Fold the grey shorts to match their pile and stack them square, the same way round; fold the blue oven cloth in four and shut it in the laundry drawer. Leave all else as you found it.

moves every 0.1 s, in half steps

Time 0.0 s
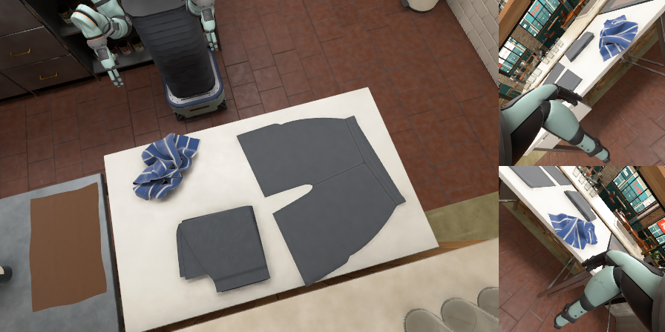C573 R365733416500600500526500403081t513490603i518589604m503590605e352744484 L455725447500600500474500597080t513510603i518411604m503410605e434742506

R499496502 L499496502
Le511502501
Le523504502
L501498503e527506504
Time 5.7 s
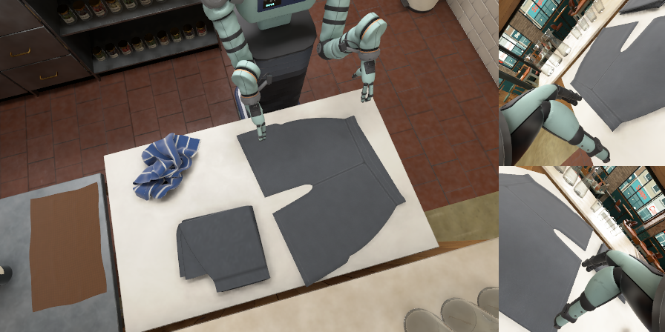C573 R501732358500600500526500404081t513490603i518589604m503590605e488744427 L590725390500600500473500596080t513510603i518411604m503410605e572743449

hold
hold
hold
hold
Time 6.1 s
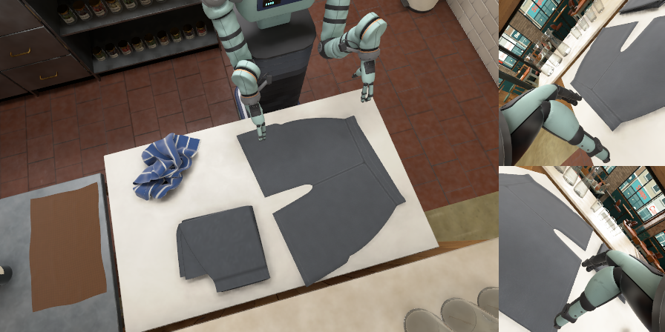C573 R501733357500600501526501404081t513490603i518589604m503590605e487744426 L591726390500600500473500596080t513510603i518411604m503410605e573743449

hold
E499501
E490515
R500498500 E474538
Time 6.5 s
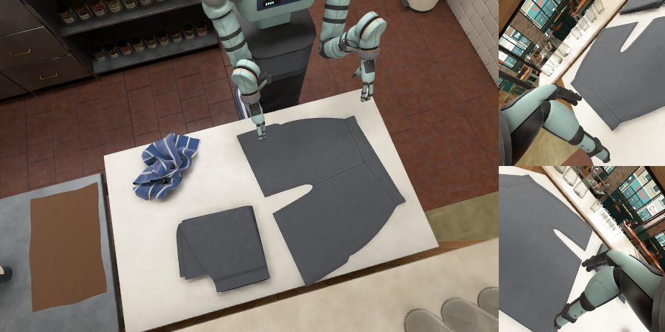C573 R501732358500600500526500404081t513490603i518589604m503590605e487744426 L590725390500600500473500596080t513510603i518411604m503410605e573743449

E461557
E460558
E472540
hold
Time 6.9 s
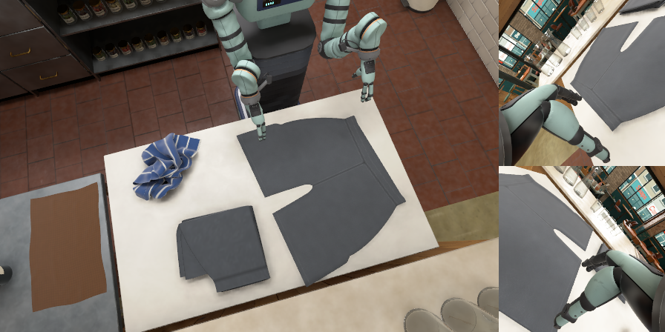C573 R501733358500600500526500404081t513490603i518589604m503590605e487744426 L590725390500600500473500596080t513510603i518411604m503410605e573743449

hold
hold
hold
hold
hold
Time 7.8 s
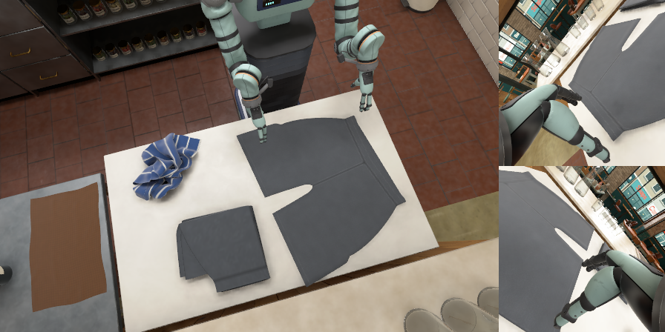C573 R502736356500600500526500404081t513490603i518589604m503590605e481745426 L590731381501600501473499596080t513510603i518411604m503410605e589743450

R506534493e437512497 L499548446e585482509
R504540493e434512498 L498554448498502501500
R504546493e432508498 L495558451
R504550495498500499500e432506500 L495562457
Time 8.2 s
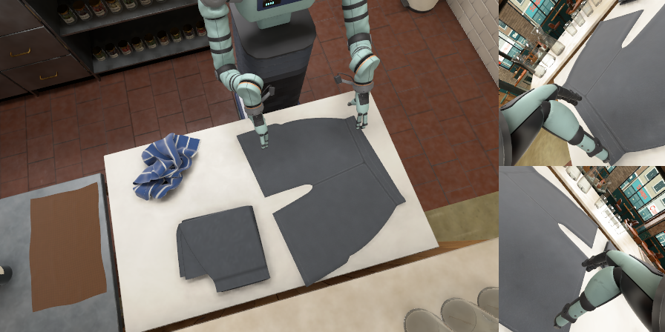C573 R503747354499600500526500403081t513490603i518589604m503590605e468748425 L589744370501600501474499597080t513510603i518411604m503410605e602740451

R502554494e435502501 L497566466
R502554494e453502506 L499566473
R501554496501500498500e470504512 L497564481
R501554498e477506514 L497562487
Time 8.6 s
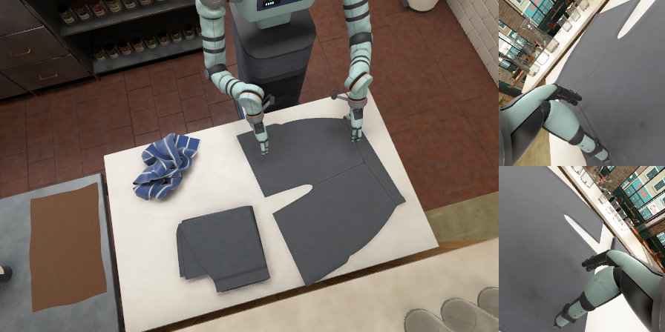C573 R504759353499600500526500403081t513490603i518589604m503590605e457748427 L589759364500600501474500597080t513510603i518411604m503410605e604740452

R500550500e480506513 L500556492
R500542500 L499546496
R499524502 L499524498
L499506502
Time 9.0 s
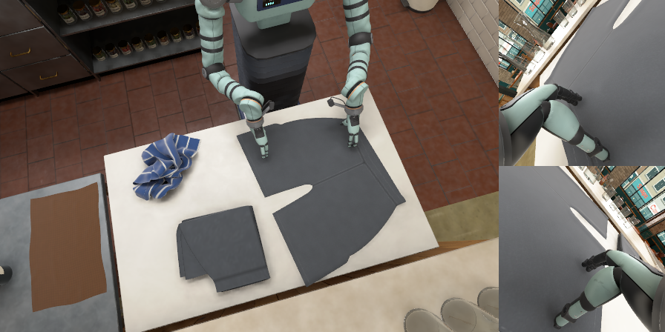C573 R504767353499600500526500403081t513490603i518589604m503590605e454749429 L589767362500600500474500597080t513510603i518411604m503410605e604741454

hold
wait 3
L499496502
R499494502 L499494502
hold
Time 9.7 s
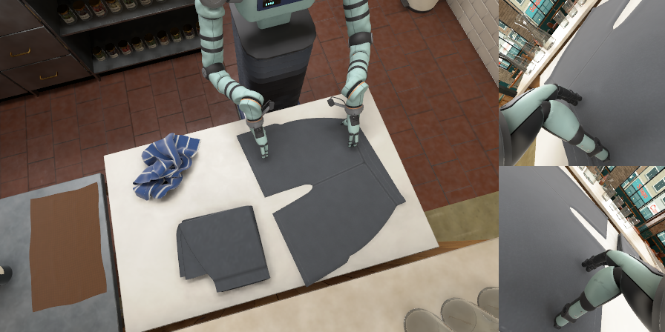C573 R504767353500600500526500403081t513490603i518589604m503590605e454749429 L589767362500600500474500597080t513510603i518411604m503410605e604741454

hold
hold
L499498502
R501498502 L499500502
R501500502 L499504502
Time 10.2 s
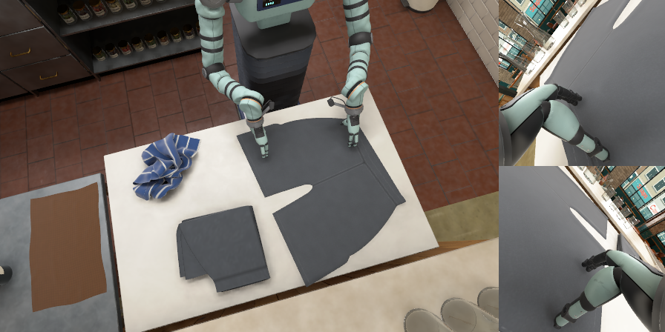C573 R504767353500600500526500403081t513490603i518589604m503590605e454749429 L589767362500600500474500597080t513510603i518411604m503410605e604741454

R499502502 L499504502
R499502502 L499504502
R499502502 L499504502
L499504502
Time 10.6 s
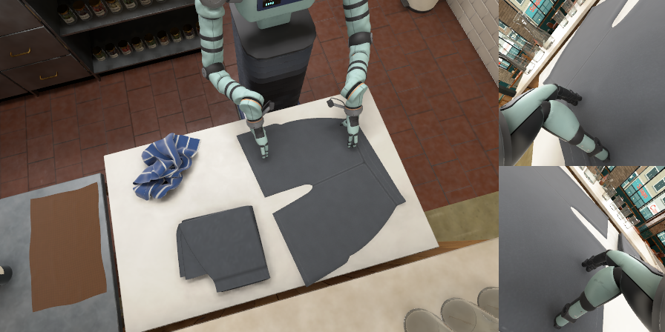C573 R504768353500600500526500403081t513490603i518589604m503590605e454749429 L589769362500600500474500597080t513510603i518411604m503410605e604741455

R499500502 L499506502
R499502502 L499506502
R500502500 L499506502
R500502500
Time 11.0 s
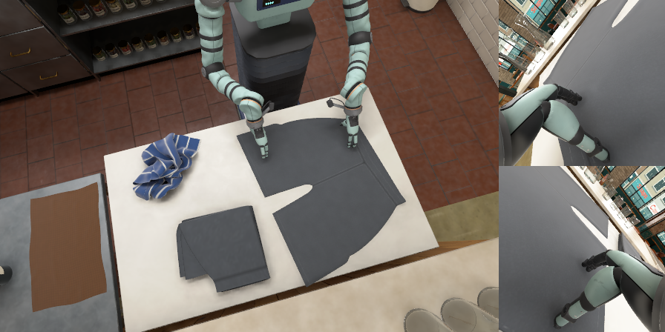C573 R504769353500600500526500403081t513490603i518589604m503590605e454749430 L589769362501600499474501597080t512510603i518411604m503410605e604741455

R500502500
R499502502 L499504502
R499504504 L501504504
R500502506 L500504508
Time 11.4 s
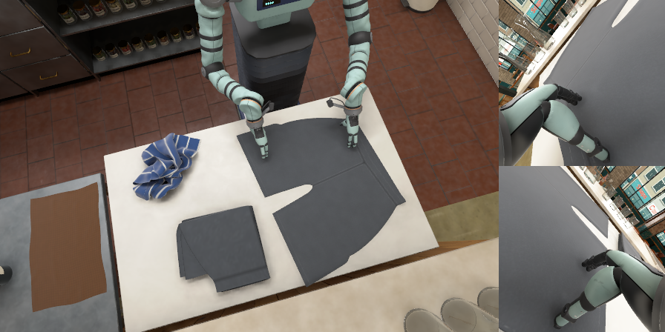C573 R504769353500600499526499403081t513490603i518589604m503591605e454750430 L589769363501600499474501597080t513510603i518411604m503409605e604741455

R499502510 L499504512m500501501
R498502516 L500504516
R498502520 L498504522
R499502525m500497501 L497504524t500502499m500504501
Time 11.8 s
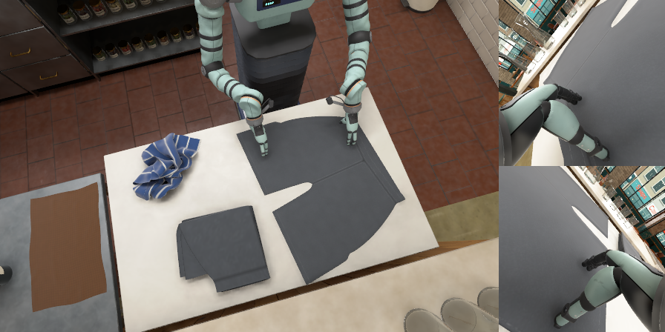C573 R503769356500600499526499403081t513490603i518589604m503592605e453751432 L588769366500600499474501597080t513509604i518410604m504408605e604743457

R499502527m500496501 L499504527
R498502529 L498504529t500503499m500505501
R498502529m500496501 L498502531
R498502531t500499499m500495501 L498502531
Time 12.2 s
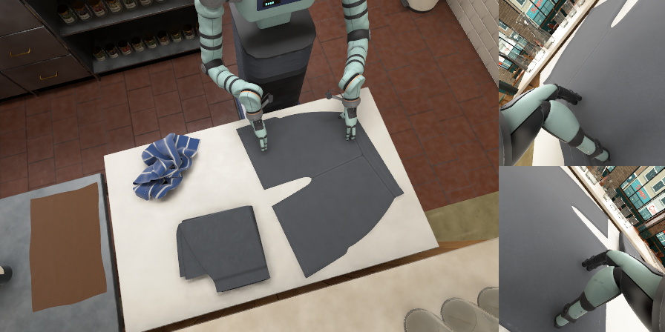C573 R503769362500600499526499403081t513490603i518589604m503591605e453752437 L588769372501600499474501597080t513511603i518411604m504408605e604745462

R498502531 L498504531m500505502
R496502530t500498499 L498504531m500506502
R496502528m500495502 L498504531i500501500
R499502527 L499504527m500507502
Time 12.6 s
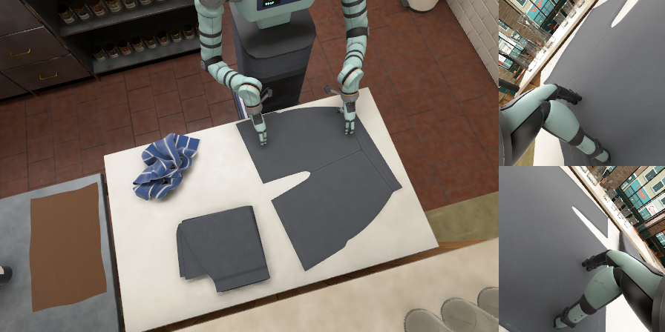C573 R502769368500600499526499403081t513489603i518589604m503591605e452753442 L587769377501600499474502597080t513512603i518411604m504408605e604747467

R499504525m500495502 L499504525m500508501
R498504522t501500500m501494501 L500504523t500499500
R497504518m501493501 L499504518i500499500m499508501
R498502514t501501500 L498504514
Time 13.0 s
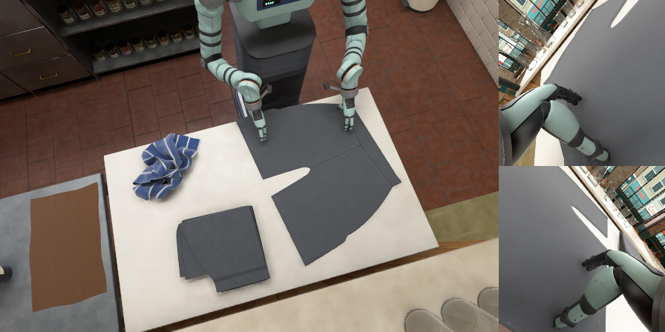C573 R502769372500600499526499403081t513489603i518589604m504591605e451754445 L587769381501600499474502597080t513511603i518410604m504410605e604748471

R499504510t500502500m500493501 L499502510
Lm499507501
Rt500502501
Rt500503501 Lt500499500
Rt500504502 Lt500498500m500506502
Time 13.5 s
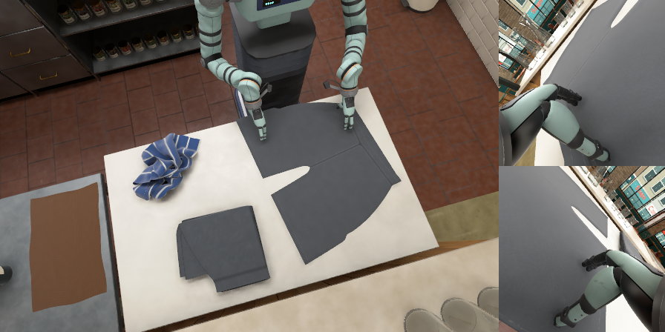C573 R502769372500600499526499403081t513490603i518589604m503590605e451754446 L587769382501600499474501597080t513511603i518410604m503411605e604749472

Rt501504501m500493502
Rt501504501 Lt500498500
Rt501504501 Lt500499501m500505501
R499504502t500503500 Lt500501500
Lt500502500
hold
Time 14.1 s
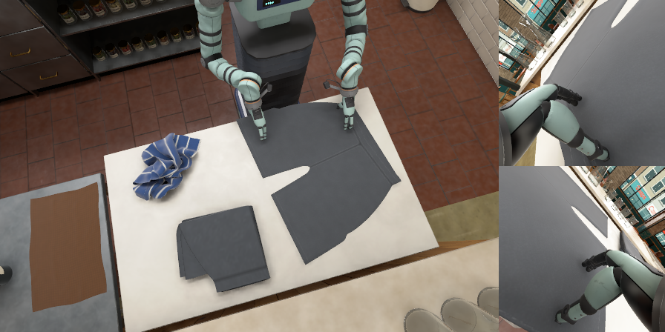C573 R502769372500600499526499403081t513494604i518589604m503590605e451754446 L587769382501600499474501597080t513510603i518410604m503411605e604748472

Rt500500499
hold
Lm500504501
Rt500501501
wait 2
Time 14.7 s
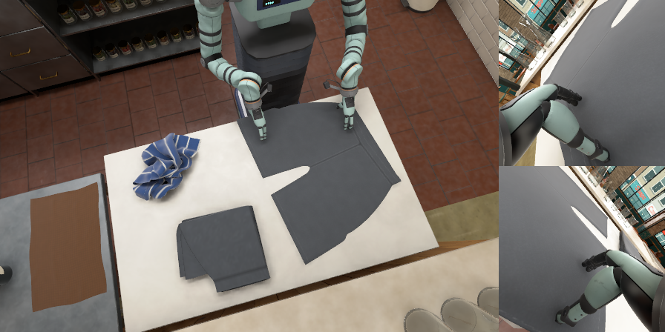C573 R502769372500600499526499403081t513494603i518589604m503589605e451754446 L587769382501600499474501597080t513511603i518410604m503411605e604748472

hold
Rm500494501 Lt500499500m500503501
Rt500500499
hold
Lt500499500
Rm501495501 Lt500498500
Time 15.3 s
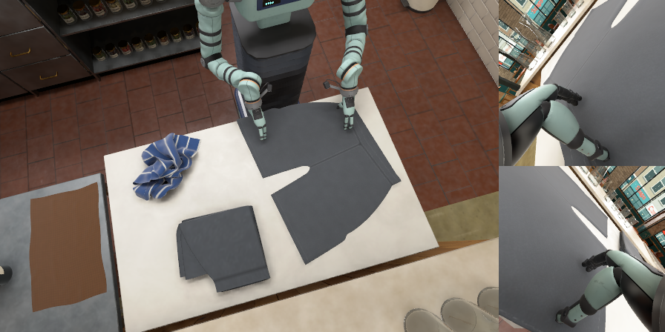C573 R502769372500600499526499403081t514494603i518589604m504589605e451754446 L587769382501600499474501597080t513508603i518410604m503411605e604749472

Rt501500500
Lt501498500m500503500
Rm500495501 Lt501498500
hold
hold
Lt500499500m500503501
Rm500496501
hold
hold
Rt500501500
Lm500503501
hold
Rm500496501
hold
Rt499500500 Lm500502502
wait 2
Rm500496501 Lt499502501
Lt499504500
hold
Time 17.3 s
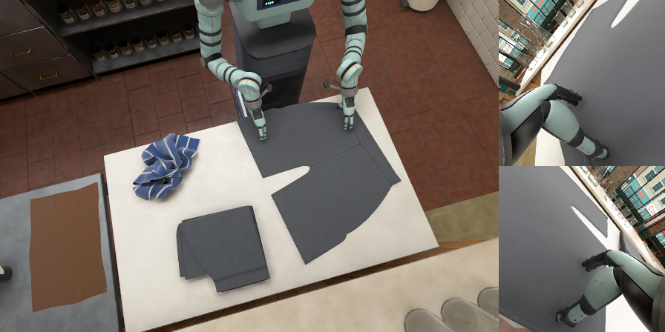C573 R502769372500600499526499403081t513494603i518589604m503590605e451754446 L587769382501600499474501597080t513508603i518410604m504410606e604749472

Lm499502500
Lt500502500
hold
Rm500497501 L501504502
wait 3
Rt501500500 Lm500503501
R499500502 L499500502
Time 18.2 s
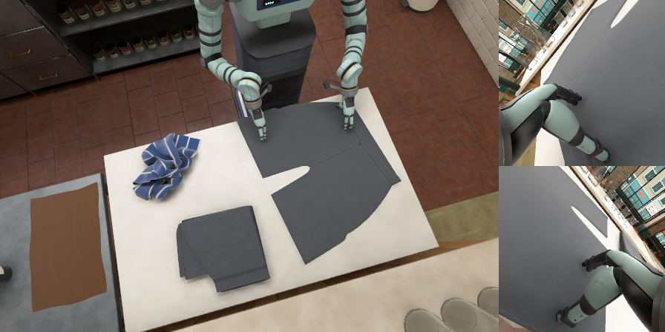C573 R502769372500600499526499403081t513494603i518589604m504590605e451754446 L587769382501600499474501597080t513511603i518410604m503410605e604749472

R499486502 L502486501t500499500
R499468502t500499501e502496484 L502468501
R499458502t499496501m500499501e495492472 L499456502m500501500
R499458502m500502499e503494476 L497456503m500498499
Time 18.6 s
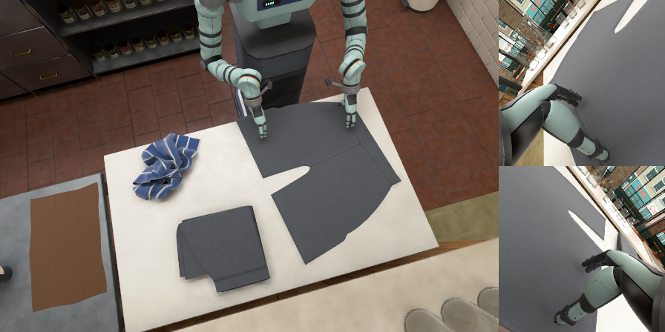C573 R502763372500600500526500403081t513491604i518589604m504587606e451754443 L587763382500600500474500597080t513510603i518410604m503413606e603748470

R498460499t499497500 L498462501t500501500
R497464495500502500500t500499500 L499466498t499500500i500501500
R496468491500504500500e507494475 L498466493500498500500
R496468486500504500500t500501500i500499500m500499500e496488463 L496466491500496500500t500499500i500501500m500501500
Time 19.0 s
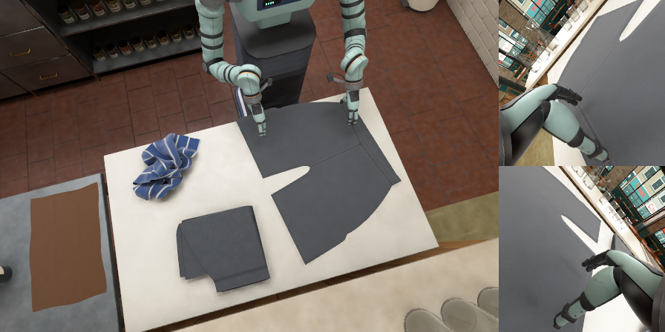C573 R502756371500600500524500403081t513490603i518589604m504589605e454753439 L587756381500600500474500596080t512510603i518412604m503411605e602747466

R491466479500506500500e504488464 L495466488500496500500
R489466472500508500500t500502500i500498500e515490467 L494466484500494500500t500499501i500501501m500502500
R487466465500510500500m500499500 L491468481500494500500
R485466458500512500500t500502501i500498501m500498500 L490468476500492500500t500498501i500502501m500502500e493482459
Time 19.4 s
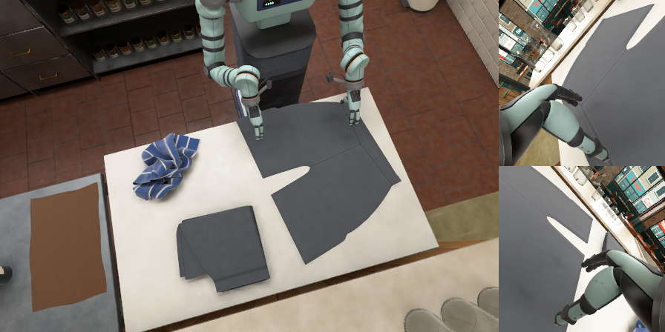C573 R499749365500600500519500402081t513492603i518587604m504588605e456750431 L586749377500600500470500595080t512509603i518412605m503412605e598746459

R482468451500514500500 L488468470500492500500e496476455
R481470443500516500500t500502501i500497501m500497500 L487470465500490500500t500497501i500503501m500503500e498472454
R476474435499518502500 L485474463500488500500t500494502m500501501e505468454
R473476432498520501500t500504500i500497500m500497500 L486476461501488498500t500498500i500501500m500502500e507464454
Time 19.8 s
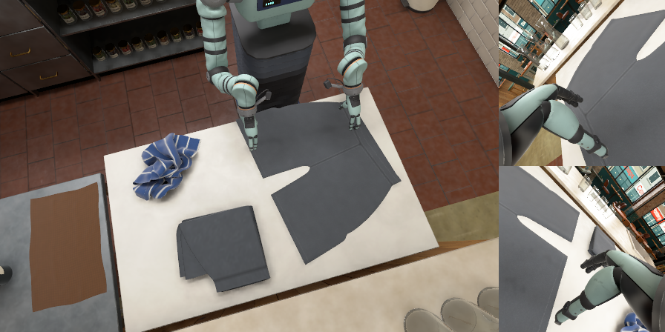C573 R494743350500600501505501400078t513493605i518584606m504585605e460746421 L582743368500600501461499592077t513505605i518415606m503414606e597740449

R472478428498522499500t500504501i500498500m500499500 L485478458500488500500t500497501i500501500e507460452
R473480424498522499500t500511502i500494502m500496501 L483480456500486500500t500489502i500506501m500505500e503460453
R473482420498522501500t499502500i500498500m500497500 L482482453498486499500t500498500i500500499e492462454
R471484419498522501500t500506500i500495500m500497500 L482484453498486501500t500499499i500497498m500505500e491458456
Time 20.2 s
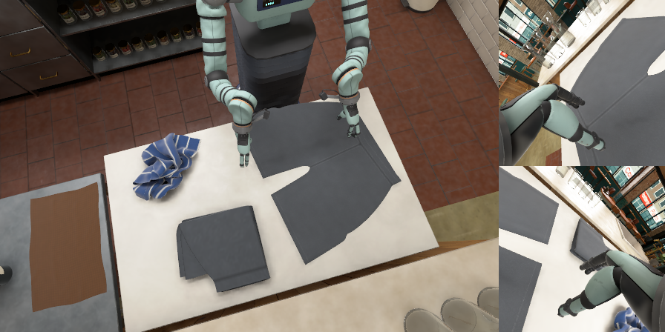C573 R488740332500600501488501401067t513501606i518580607m504581605e460737410 L578739358500600501452499588066t513499606i517422607m503419606e597731438

R468488421498524499500t500495499i500504499 L482488453499486502500i500495498e497454458
R470490421498524499500t500500499i500501498m500496500 L483490456500486500500t500500499i500498498m500503500e497452458
R473492424498522501500 L485492458498488499500i500500499m500501500e490456462
R474492428498520501500m500496500 L487492459498488501500t500490501i500501500m500504500e485456465
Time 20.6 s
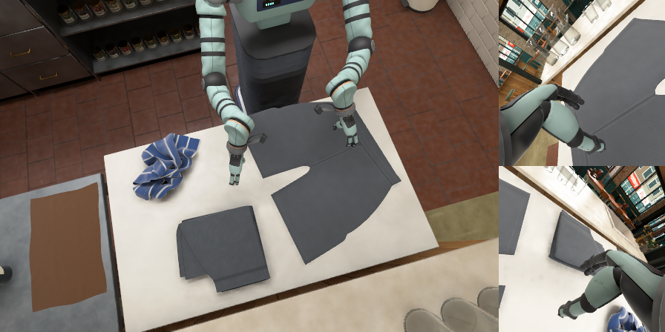C573 R482738315500600502471502404065t513501605i518580605m504577605e460726399 L575738347500600501443499582065t513500605i517421606m503422605e595721429

R475494435498518501500t500503500i500497500 L485494463499488502500t500499500i500497499m500502500e482458468
R478496444498516501500i500498500 L488494470500490500500t500499500i500501499m500502500
R486494467496510499500t500511501i500492501m500496500 L492496483498494499500i500500499
Rt500499500i501500500m500499500 L499496498i500502500
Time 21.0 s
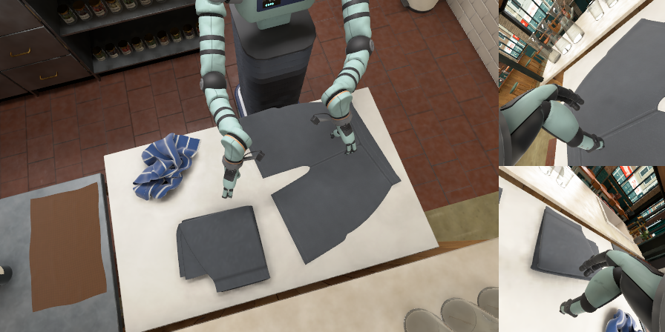C573 R478738304501600502462502407056t513506605i518575606m504574605e461716392 L572738341500600502438499578062t513497605i517421606m503424605e591715424

R499496504t500506500i500496500m500497500 Lt500499500m500501500
Rt500496499i500501499m500502500 Lt501487500i500508501m500505500
R501496504499500502500t500501500i500499500m500499500 Lt500500499i500500499m500500499
Rt500496499i500501500m500502500 Lt500499500i500499500m500500499
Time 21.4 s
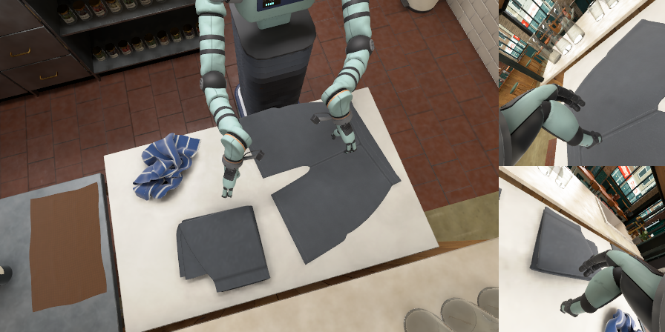C573 R478738305500600501462501407056t513506605i518575605m504574605e461717392 L573738341500600501438499578054t513492605i517425606m504426605e591715424

Ri500501500 Lt499506499i500499499m500497500
L501498502
Rt500499500 Lt500503500
hold
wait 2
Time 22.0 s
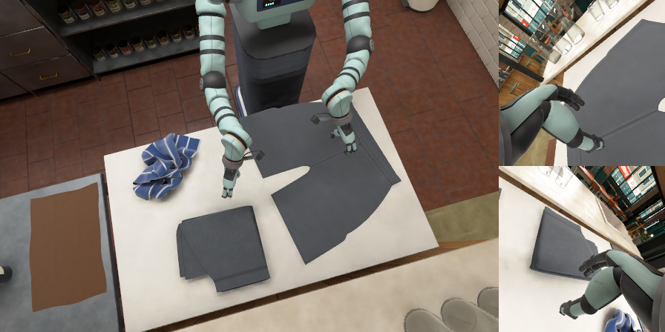C573 R478738305500600501462501407060t513503604i518576605m504576605e461717392 L573738341500600501438499578060t513497605i517425605m503424605e591715424

B503499503
B513498513
B526496527
B537494539
